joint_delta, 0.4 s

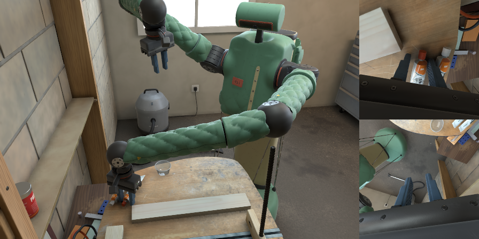R joints 136 33 -111 99 134 -99 163, 673 -113 417, -17 -5 -98, 96 -24 -16, 28. L joints 98 11 -110 64 105 -77 66, 955 -50 12, 0 0 -100, 26 -97 0, 35. Torso joints 595. Camera 1382 532 771, -67 -53 -52, -62 79 -1

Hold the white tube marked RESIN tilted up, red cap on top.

R500500500499500500499500 L502501494510502506507493
